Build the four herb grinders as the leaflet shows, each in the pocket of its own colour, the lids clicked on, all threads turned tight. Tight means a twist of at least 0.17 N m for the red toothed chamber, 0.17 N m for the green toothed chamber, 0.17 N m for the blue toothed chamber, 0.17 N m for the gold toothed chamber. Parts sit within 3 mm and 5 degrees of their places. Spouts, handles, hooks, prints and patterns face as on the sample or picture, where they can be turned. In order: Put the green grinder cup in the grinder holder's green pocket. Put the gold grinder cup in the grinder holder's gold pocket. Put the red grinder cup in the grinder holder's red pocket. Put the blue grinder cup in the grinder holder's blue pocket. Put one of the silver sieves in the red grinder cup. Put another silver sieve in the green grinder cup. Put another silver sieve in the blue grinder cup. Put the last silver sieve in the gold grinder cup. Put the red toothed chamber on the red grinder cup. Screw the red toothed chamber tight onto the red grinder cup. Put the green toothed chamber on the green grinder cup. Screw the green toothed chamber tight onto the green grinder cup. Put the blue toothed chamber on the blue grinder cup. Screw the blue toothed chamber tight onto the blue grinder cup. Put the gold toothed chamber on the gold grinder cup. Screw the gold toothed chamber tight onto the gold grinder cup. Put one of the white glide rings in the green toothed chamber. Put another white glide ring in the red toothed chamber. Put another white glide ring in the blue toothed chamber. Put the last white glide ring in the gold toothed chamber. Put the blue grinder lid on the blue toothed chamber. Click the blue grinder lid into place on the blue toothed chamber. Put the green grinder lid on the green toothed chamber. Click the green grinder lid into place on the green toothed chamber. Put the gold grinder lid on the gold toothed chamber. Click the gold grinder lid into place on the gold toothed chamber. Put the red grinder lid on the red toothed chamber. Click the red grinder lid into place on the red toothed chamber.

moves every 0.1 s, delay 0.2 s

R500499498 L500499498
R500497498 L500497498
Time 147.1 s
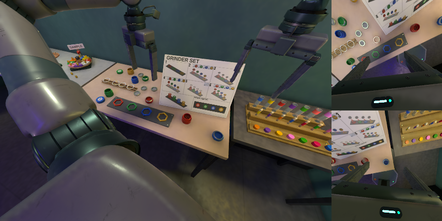C550 R575565332500600500575500434128e618509259 L471572366500600500575500434128e389510345 E542549

R500493498e499495502 L500493498e501493501
R500486499e499488502 L500486499e501487501
R500479499e499481502 L500479499e501479501
R500474498e499477502 L500474498e502475501
R500468498e498474501 L500468498e502471500
R500470498e498474501 L500469498e502472500
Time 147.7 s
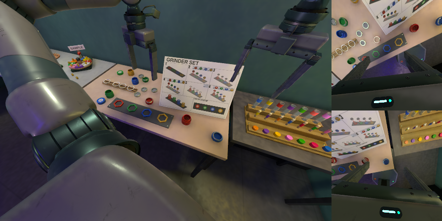C550 R575564332500600500575500434128e618509259 L471571366500600500575500434128e389510344 E542549

R500472498e499476502 L500472499e502474500
R500475498e499477502 L500474499e501475501
R500474499e499477502 L500474499e501474501
R500474499e499476502 L500473498e501474501
R500474498e499476502 L500473498e501474501
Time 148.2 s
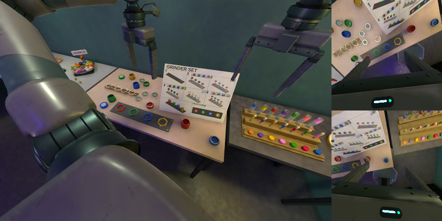C550 R575563332500600500575500434128e618507259 L471570366500600500575500434128e389508344 E542549

R500474498e499476501 L500474498e501474501
R500476498e500477501 L500476498e501475501
R500475498e499476501 L500475498e501474501
R500474498e499476502 L500474498e502474501
R500474498e499476502 L500474498e502474501
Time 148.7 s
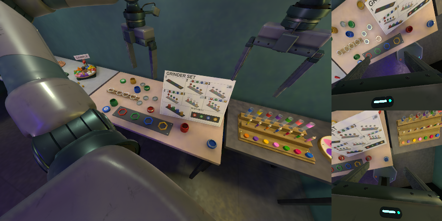C550 R575563332500600500575500434128e618508259 L471570366500600500575500434128e389509344 E542549

R500474498e500477502 L500474498e502475501
R500475498e500477502 L500475498e501475501
R500477498e500478502 L500477498e501476502
R500482498e501481502 L500482498e501479502
Re500488502 L500489498
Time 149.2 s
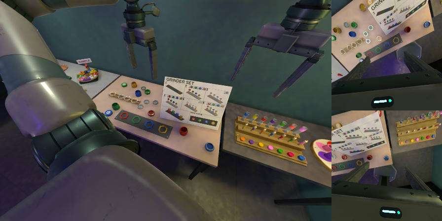C550 R575563331500600500575500434128e618507259 L471570366500600500575500434128e389508344 E542549

hold
R500498499 L500498499
R500498499
hold
hold
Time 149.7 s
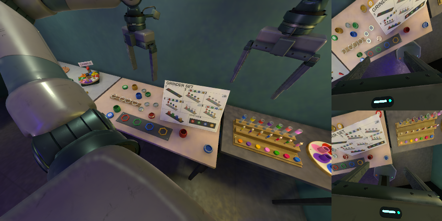C550 R575565332500600500575500434128e618509259 L471572366500600500575500434128e389510344 E542549

B500501501
B503507507
B508518518
R498499501 B513531529
B517542539
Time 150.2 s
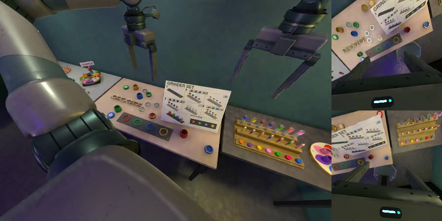C550 R575565332500600501575501434128e617509261 L471571366500600500575501434128e388510347 E542549

B520550547
B522555552
B523557554
B522555553
B520551549
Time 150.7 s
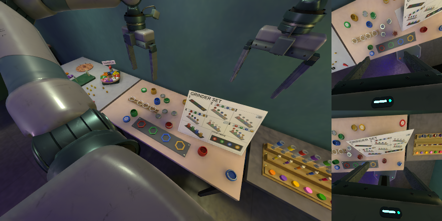C550 R575565332500600500575500434128e618509258 L471572366500600499575500434128e389510344 E542549

B517544543
B514535534
B510524524
B505512512
hold
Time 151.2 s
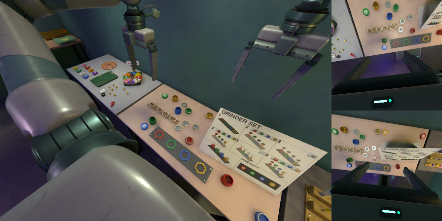C550 R576565331500600499575499434128e620508256 L472572365500600499575499434128e390509343 E542549

hold
hold
hold
hold
hold
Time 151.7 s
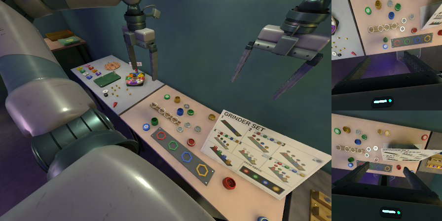C550 R575565332500600500575500434128e618509259 L471571366500600500575500434128e389510345 E542549

hold
hold
hold
hold
hold
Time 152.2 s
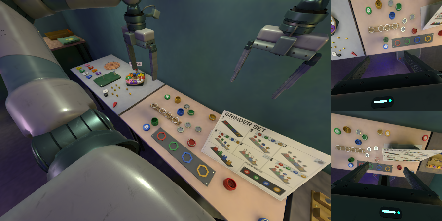C550 R575565331500600500575500434128e618509259 L471571366500600500575500434128e389510344 E542549

hold
E488502
E461507
R501499497 E428513
E403517
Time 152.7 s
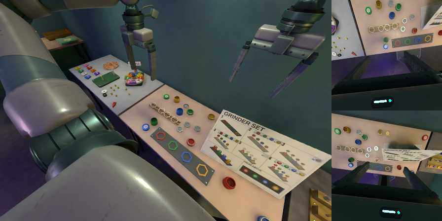C551 R566565338500600500580500440128e615508269 L460571363500600500580500440128e380509335 E537550

E396518
E411516
E442510
hold
hold
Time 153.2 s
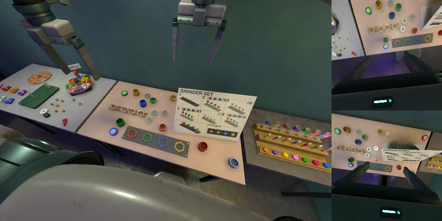C555 R514563358500600500598500480128e588507316 L407570336500600500598500480128e347508276 E512555

hold
hold
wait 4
L500500498500499500500
L498501499
L495503499500498499500e497505497
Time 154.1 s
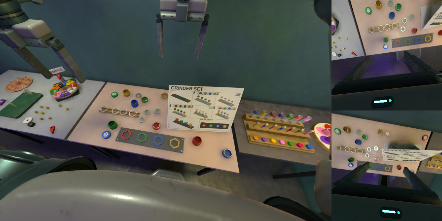C556 R509563358500600500599500484128e585507320 L403570332500600500599500484128e345508270 E510555

L493505499501497498500e496507495
L492507499501496498500e494510494
L490508499501495498500e494511494
L490510500500494498500e493513494
L489512501500494497500e493515494
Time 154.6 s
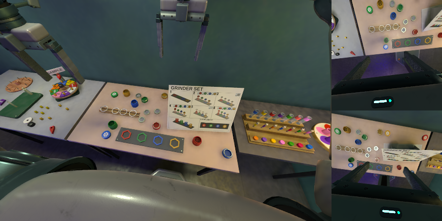C556 R509563358500600500599500484128e585507320 L400573332503600500599497489128e342512268 E510555

L489515501500494497500e492518494
L489518501500493496500e491522493
L490520500500493496500e491524494
L491522501500493496500e492526496
L493524502500494496500e493527498
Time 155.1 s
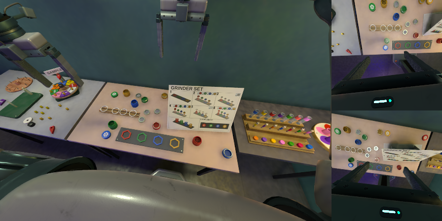C556 R509563358500600500599500484128e585507320 L394580333509600501600491499128e339522264 E510555

L495527503499494495500e494529500
L498529503499495495500e494532501
L501530504499495495500e496532505
L505531505499496496500e497535509
L508532507498497496500e498537513
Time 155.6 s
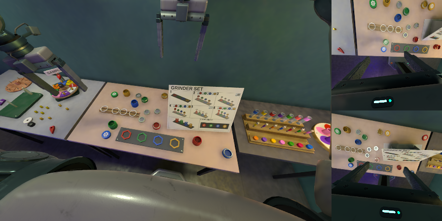C556 R510563359500600500599500484128e585507320 L392593335517599501598483508128e336534263 E510555

L512533508498498496500e500538517
L516532510498499497500e503538519
L519531510499500497500e504535522
Re498500501 L522530511499501498500e506532524
L524529511499502499500e508528527
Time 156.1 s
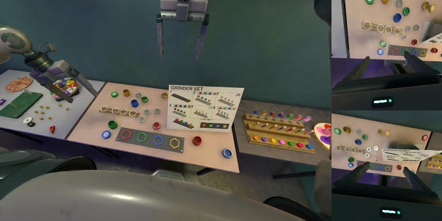C556 R510563358500600500599500484128e585507320 L398608340523597498597478512128e336550270 E510555

L527527513499503499500e511524532
L529526514499504500500e513522534
L528523514500504501500e514517533
L527520513500504502500e514513532
L526517512501504503500e516509533
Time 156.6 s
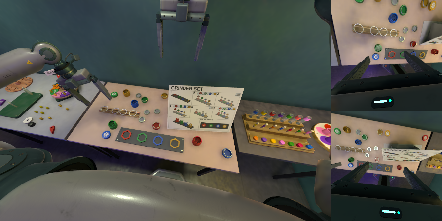C556 R510563358500600500599500484128e585507319 L409620346524597495597477508128e340560282 E510555

L525515512501505504500e516507532
L524513512501505504500e517503532
L522511512502505505500e517499531
L519509512502505505500e516495529
L517507511502505505500e516494527
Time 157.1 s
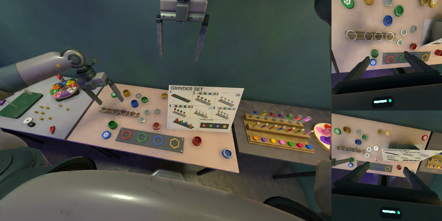C556 R509563358500600500599500484128e585507319 L420628353517598495599483500128e347562296 E510555

L514505510502505505500e516493525
L512504510503504506500e515491523
L510503509503504506500e514491521
L508502509503503506500e512492518
L507501508502503505500e511491516
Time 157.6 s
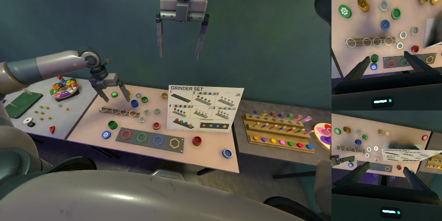C556 R509563358500600500599500484128e584506319 L425631357508600497599491493128e353558307 E510555

L505500507502502504500e511492514
L504499506502502504500e508493511
L503499504502502503500e507494509
L503499502501502503500e506495508
L502498502
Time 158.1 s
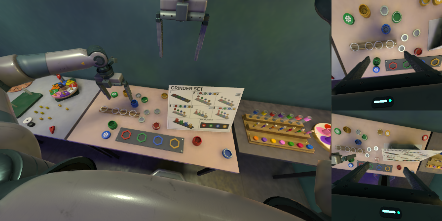C556 R509562358500600500599500484128e584506319 L427631361502600499599498489128e357554312 E510555

hold
hold
hold
hold
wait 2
L502498497
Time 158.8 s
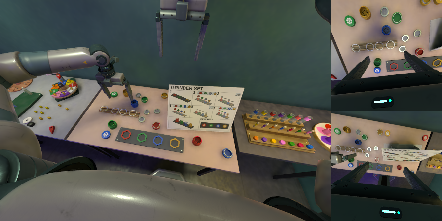C556 R509562358500600500599500484128e584506319 L427631362500600500599500488128e358553314 E510555

hold
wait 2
L505504504
L511510511501499500460
L518519520503498500460
L523525527506498500460
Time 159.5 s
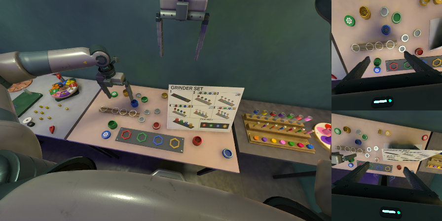C556 R509562358500600500599500484128e584506319 L428632362500600500599500488128e359554315 E510555

L527531532509498499476
L529534535512498499500
L529536536513497499500
L529537536514498499500
L529537536515498498500
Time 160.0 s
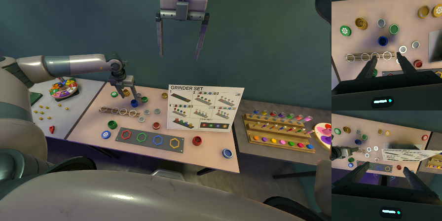C556 R509562358500600500599500484128e584506319 L439645376501599511600500491074e369561324 E510555

L527537535515498498500e527525515
L523534530515498499500e523524511
L518531523514498499500e518522507
L512524514512498499500
L505517508510498499500
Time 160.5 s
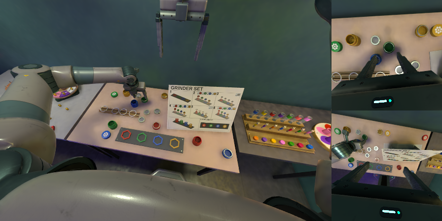C556 R509563358500600500599500484128e584506319 L450662391501595531600500495074e380572330 E510555

L502509502
hold
hold
hold
hold
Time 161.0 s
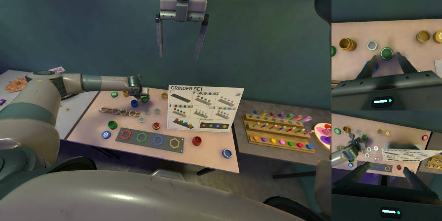C556 R509563358500600500599500484128e584506319 L452668395501591541600500497074e381576330 E510555

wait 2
L500504501493500501500
L501508504485500501500
L502512506479500501500
L502514506477500501500
L502513505478500501500
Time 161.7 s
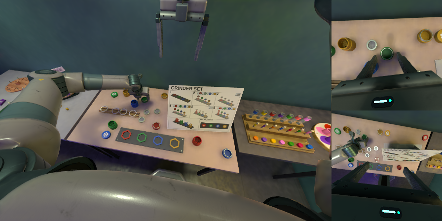C556 R509563358500600500599500484128e584506319 L452671396501595530600500497074e386575334 E510555

L502511504479500501500
L502507502486500500500
L501505500493500500500
hold
hold
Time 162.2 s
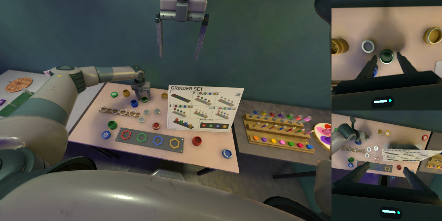C556 R509563358500600500599500484128e584506319 L452676398500600501600500497074e398577339 E510555

hold
L501499499501500500475
hold
hold
hold
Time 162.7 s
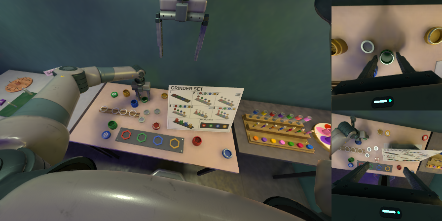C556 R509563358500600500599500484128e584506319 L452677398500600500600500497054e398578339 E510555

L501493499500500500492
L501484498500501500500
L501476492500503500500
L501475482500504500500
L501480467500505501500
L503484454500505500500
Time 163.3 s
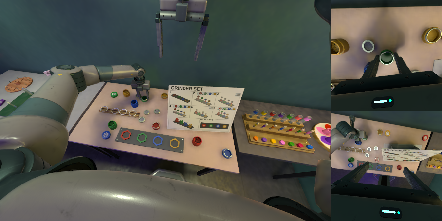C556 R509563358500600500599500484128e584506319 L452672397500600501600500494054e395574338 E510555

L503489445499505500500
L503492440499505500500
L504494437499506500500
L504496436499506500500
L504497436499505500500e485500490
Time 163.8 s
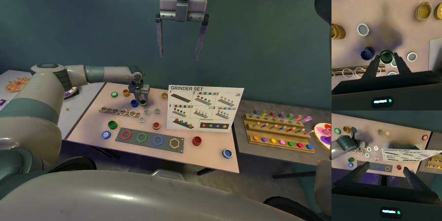C556 R509563358500600500599500484128e584506319 L454666373500600501599500486054e383571333 E510555

L503499436499505500500e487500491
L504500437499505500500
L504502437499505500500
L504503437499505500500
L503505437499505500500
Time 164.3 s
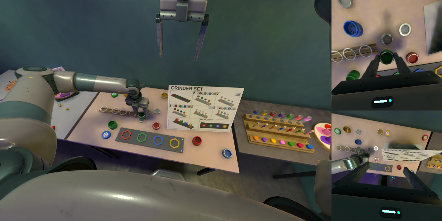C556 R509563358500600500599500484128e584506319 L455666348500600501598500478054e376572328 E510555

L503506442499506500500
L503507448499506500500
L503507459500505500500
L502508471500504500500
L502506483
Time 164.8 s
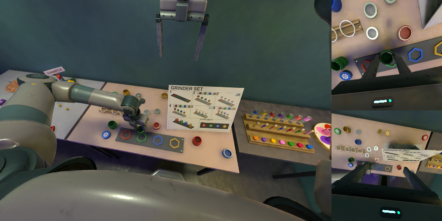C556 R509563358500600500599500484128e584506319 L457669322500600500595500470054e375579325 E510555

hold
hold
L501499498
hold
hold
hold
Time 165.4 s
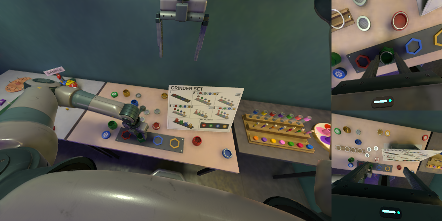C556 R509563358500600500599500484128e584507319 L457671316500600500595500468054e376582325 E510555

hold
L501502499
L501505499
L501508499500501501500
L501508499
L501507499
L500505499
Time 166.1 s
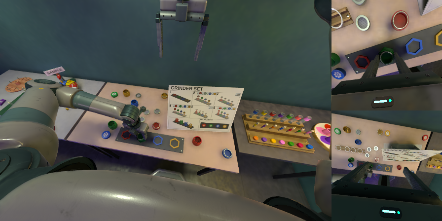C556 R509563358500600500599500484128e584506319 L457673316500600500594500467054e377583325 E510555

L500502499
hold
hold
hold
L500501499500500500520
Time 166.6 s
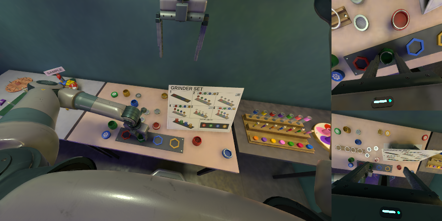C556 R509563358500600500599500484128e584506319 L457675317500600500594500467054e377584325 E510555

hold
hold
L501499499
L501497499500499501500
L501488499500496501500e501493504
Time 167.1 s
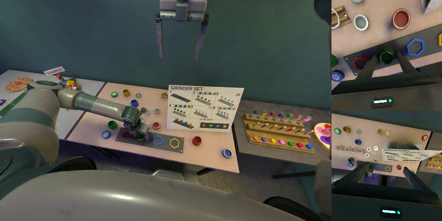C556 R509563358500600500599500484128e584507319 L457675316500600500594500467074e376584324 E510555

L501479501500493500500e499487504
L500474508500488500500
L498476517500485500500
L497482532500482500500
L496489546500481500500
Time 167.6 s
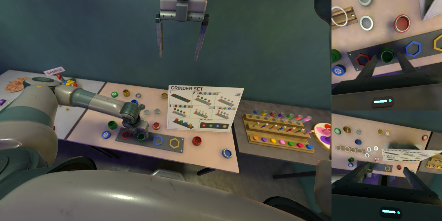C556 R509563358500600500599500484128e584507319 L457668319500600500598500479074e375579325 E510555

L496493556501481500500
L496494561503482500500
L498494563505482500500
L499495564507482501500
L502496564508481501500e516496513
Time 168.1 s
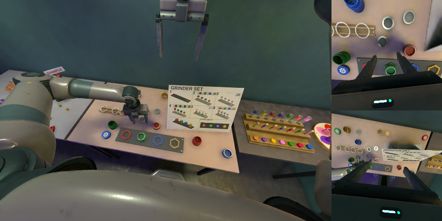C556 R509563358500600500599500484128e584507319 L455664344500600502600500508074e375575326 E510555

L504497564509481502500
L507497564509482502500
L510498563508482503500
L515499562508482503500
L520500560508482504500
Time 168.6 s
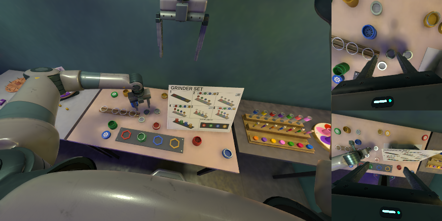C556 R509563358500600500599500484128e584506319 L456663373495599513593500537074e384574333 E510555

L527501556508482504500
L533502552507481504500
L541502545507481504500
L548503538507482505500
L554504528507482506500
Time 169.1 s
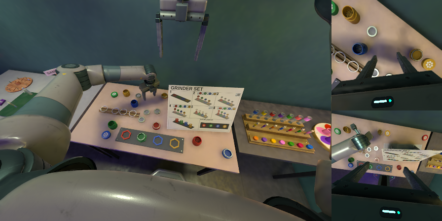C556 R509563358500600500599500484128e584506319 L470665400483597519577501564074e408577343 E510555

L556504519507482506500
L553504509507482506500
L547504503506483506500
L535506499505485505500
L523506498504489504500
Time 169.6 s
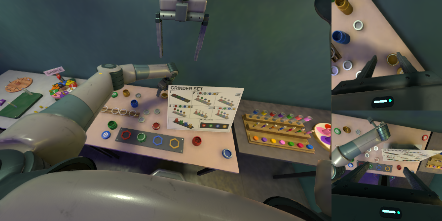C556 R509563358500600500599500484128e584506319 L490667407470593520558501582074e442580347 E510555

L510504497502493502500
L504501498
hold
hold
hold
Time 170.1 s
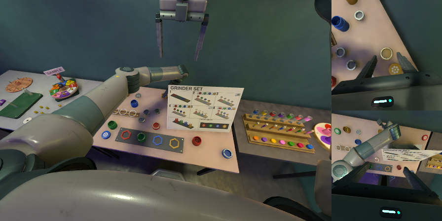C556 R509563358500600500599500484128e584506319 L496669407464591519548500588074e454582345 E510555

hold
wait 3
L498499498
hold
hold
hold
